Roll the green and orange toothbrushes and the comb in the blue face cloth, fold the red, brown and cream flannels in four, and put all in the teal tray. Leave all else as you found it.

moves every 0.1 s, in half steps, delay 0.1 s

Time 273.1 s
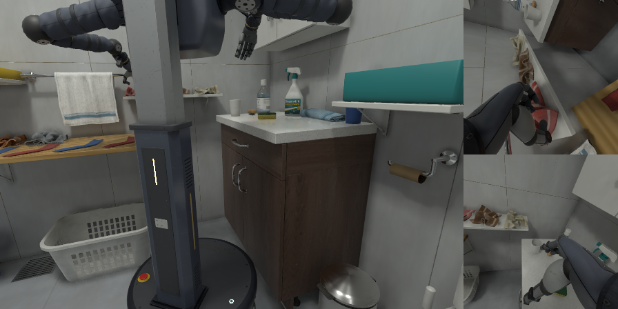C515 R510460542460591514516492598096t515489623i521602625m504604625r487605622l472604603e593436469 L363489582461578549413487452024t516480606i516426608m506456574r490460566l478461560e326442478

L497502498500500503500
hold
L502500501500500500500
hold
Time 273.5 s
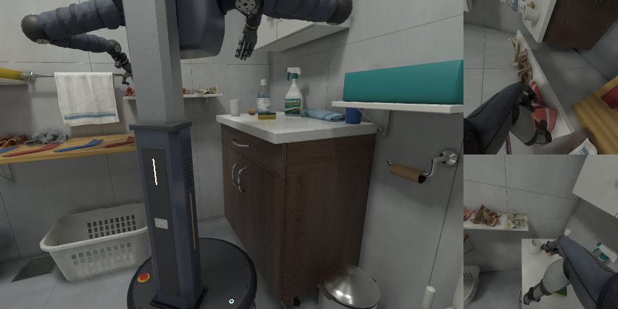C515 R510460542460591514516492598096t515489623i521602625m504604625r487605622l472604603e593436469 L363489582460578549413486452024t516480606i516426608m506456574r490460566l478461560e326442478

L500500500t500499500i500502500
L500500500500504500500t501496500i501505500
L500502500498506499500
L498504503498512499500t500497500i500505500
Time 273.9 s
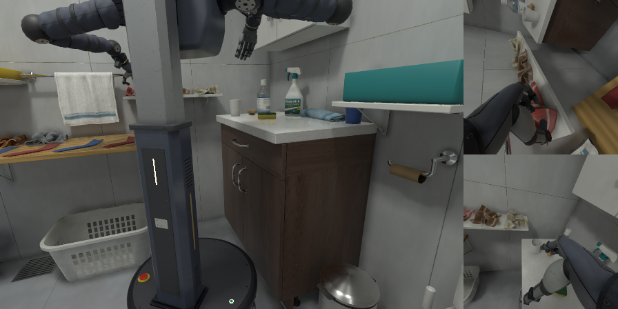C515 R510460542460591514516492598096t515489623i521602625m504604625r487605622l472604603e593436469 L363490582462578549412486454019t517477606i517430608m506456574r490460566l478461560e326441478

L498506506497518498500t500497500i500503500
L498508506496522499500
L497508508496522499500t500502500e499498514
L497508508497522498500t500499500i501504499m501500499r500500498l501500499
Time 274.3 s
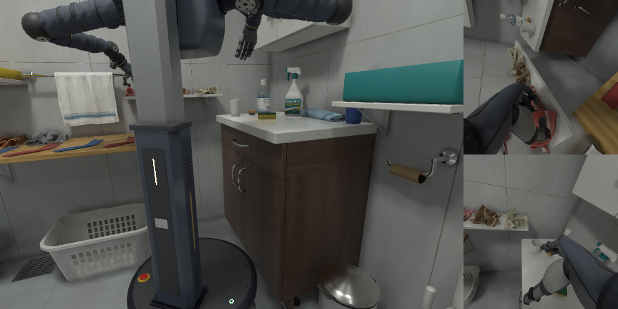C515 R510460542460591514516492598096t515489623i521602625m504604625r487605622l472604603e593436469 L363491584470580552406486468016t517475606i517432608m506456574r490460566l478461560e326440480

L497508508497524498500t500501500i500501500m501500500r500500499l501500500
L498508506496524499500t500498499i500502499m500500499l500500499
L499508509496522499500t500499500i499498500m500500501r500500501l500500501
L499508509495522496500
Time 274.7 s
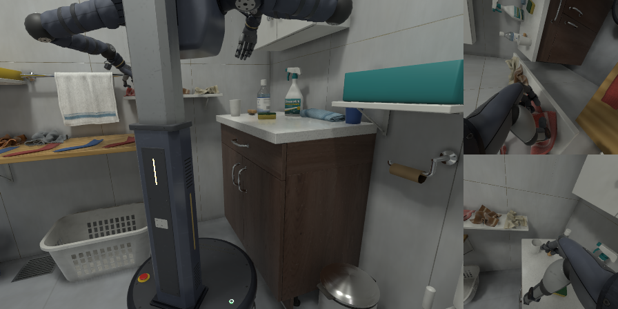C515 R510460542460591514516492598096t515489623i521602625m504604625r487605622l472604603e593436469 L362493585481582554402486486014t517474606i517434607m506456573r490460565l479461559e326439484

L499506509495522496500
L497508508497522498500
L498508506497522498500
L498508506496522499500
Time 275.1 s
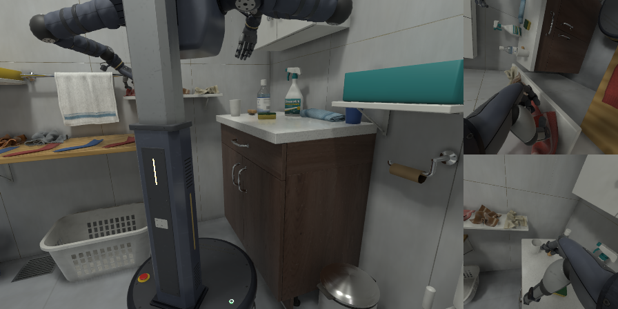C515 R510460542460591514516492598096t515489623i521602625m504604625r487605622l472604603e593436469 L363495587492584554401489503014t517474606i517432607m506456574r490460566l479461560e326438489

L497508508496522499500
L497508508497520498500
L498510506498514499500
L499510504497510500500
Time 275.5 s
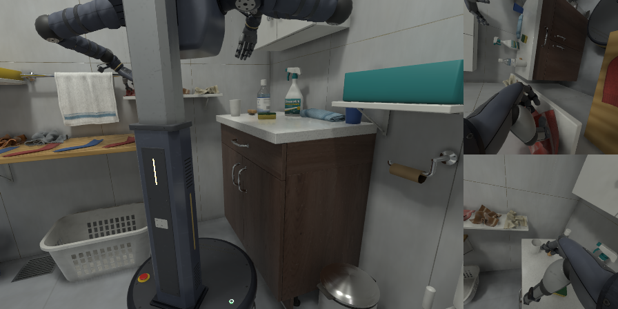C515 R510460542460591514516492598096t515489623i521602625m504604625r487605622l472604603e593436469 L362497589501585553402490518014t517474606i517432607m506456574r490460566l479461560e326437495

L500510503497508500500
L498510503500506500500
L498510503500506500500
L498510503499506502500
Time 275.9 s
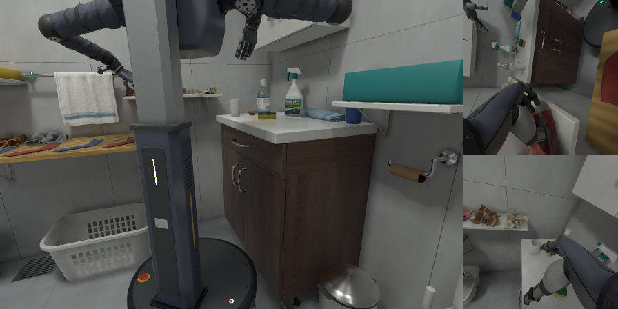C515 R510460542460591514516492598096t515489623i521602625m504604625r487605622l472604603e593436469 L362499589503586552403490523014t517474606i517432607m506456574r490460566l479461560e326435498

L499510502497506500500
L499510502
L500508503500502500500e501486513
L499508502500504500500
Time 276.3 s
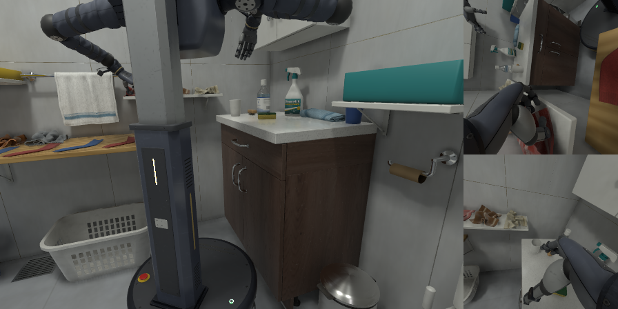C515 R510460542460591514516492598096t515489623i521602625m504604625r487605622l472604603e593436469 L362502590505586551404490526014t517474606i517432607m506456574r490460566l479461560e327433501

L500504500
hold
hold
L497500500t500497500i500503500
L494500501t500498500i500501500l500500499
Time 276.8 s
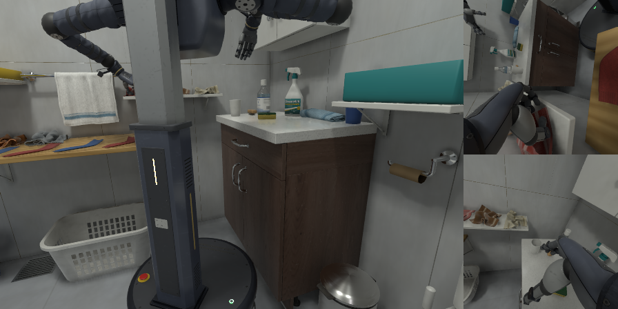C515 R510460542460591514516492598096t515489623i521602625m504604625r487605622l472604603e593436469 L362502590506586550404490528014t517473606i517433607m506456574r490460566l479461560e327433502

L494500501t501495499i501504499m500500498r500500498l500500498e499490504
L496500502t501497500i501505500m499500500r500499500l500501500
L497500500t500497500r500500501
L496498502i500504501m500500501r500500501l501500501
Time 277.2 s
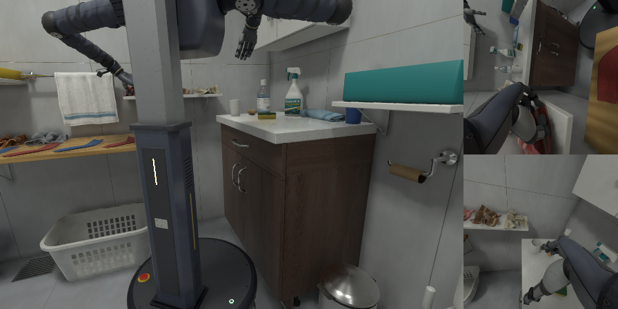C515 R510460542460591514516492598096t515489623i521602625m504604625r487605622l472604603e593436469 L361502590506586550404490528007t518469606i518437607m506456573r490460565l478461559e327431503

Lt500498500i500503500
Lt500498500i500503500
Lt500497500i500505500
Lt500497500
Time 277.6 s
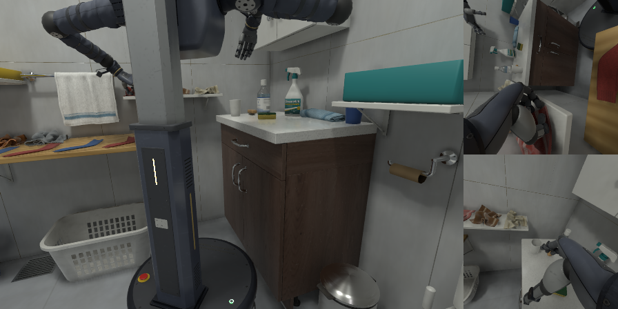C515 R510460542460591514516492598096t515489623i521602625m504604625r487605622l472604603e593436469 L360502590506586550404490528002t517467606i518442608m506456574r490460566l479461560e327431503

Lt500497500i501505500
Lt500497500i501505500
Lt500497500i501505500
Lt500497500i500505499
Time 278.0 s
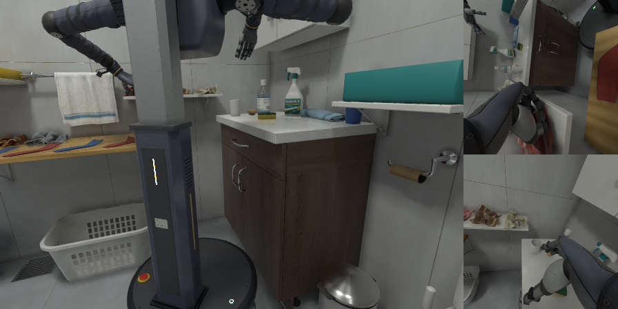C515 R510460542460591514516492598096t515489623i521602625m504604625r487605622l472604603e593436469 L360502590506586550404490528000t517464607i519447608m506456574r490460566l479461560e327431503

Lt500496500i500505499
Lt501495499i501505498
Lt501499499i501502499
Lt501495497i501505497m500500499r500500499l500500499
Lt501491495i501508494m500500497r500500497l500500497
Lt502488494i502510493
